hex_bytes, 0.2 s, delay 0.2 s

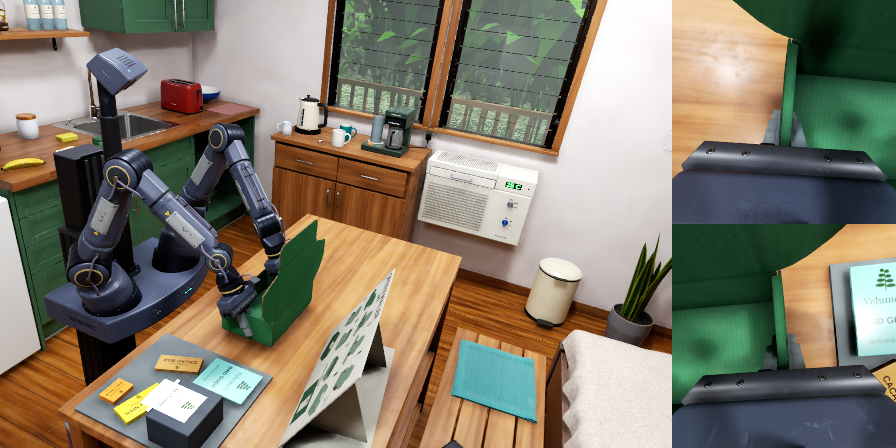R -152 855 1033, 40 90 -18, -40 0 -92, 9. L -59 861 1255, 39 91 -17, -40 0 -92, 9. Base. Camera 899, 4 44 90, 99 -10 0

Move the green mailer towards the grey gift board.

7F7804821800800800F0C7F9802817800800800F10800800800
